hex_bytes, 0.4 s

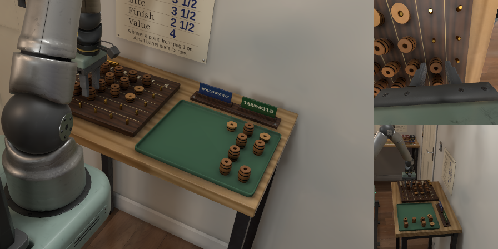R -227 608 972, -1 100 0, -41 0 -91, 40. Base. Camera 1526, 6 59 81, 100 -9 0

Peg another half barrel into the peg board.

A5D7646B4800800800955800800800
